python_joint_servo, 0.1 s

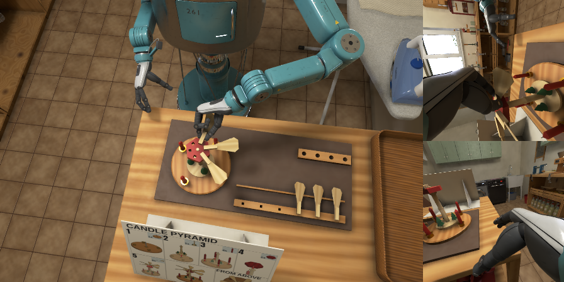R joints -28 0 -3 144 6 -48 52, 367 -168 86, 46 59 -66, 81 -58 4, 96, tips 15 -12 123, 21 106 124, 4 106 125. L joints 80 37 -77 105 75 -37 -56, 548 17 209, 69 -24 -69, 29 96 -4, 1, tips 15 -34 124, 16 -56 126, 7 -45 64. Torso joints 302. Base. Camera 852 85 1034, -33 -5 -94, -7 100 -3
right.servo_j([-0.493, 0.005, -0.048, 2.509, 0.100, -0.846, 0.915])
right.gripper.move(0.096)
right.move_thumb(0.015, -0.012, 0.123)
right.move_index(0.021, 0.106, 0.124)
right.move_middle(0.004, 0.106, 0.125)
left.servo_j([1.395, 0.651, -1.346, 1.832, 1.304, -0.648, -0.972])
left.gripper.move(0.001)
left.move_thumb(0.015, -0.034, 0.124)
left.move_index(0.016, -0.056, 0.126)
left.move_middle(0.007, -0.045, 0.064)
torso.move(0.302)
base.move(0.000, 0.000, 0.000)

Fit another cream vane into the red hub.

right.servo_j([-0.492, 0.005, -0.048, 2.509, 0.100, -0.847, 0.915])
left.servo_j([1.380, 0.647, -1.291, 1.671, 1.780, -0.730, -1.553])
left.gripper.move(0.000)
left.move_thumb(0.017, -0.048, 0.120)
left.move_index(0.018, -0.042, 0.121)
left.move_middle(0.007, -0.045, 0.063)
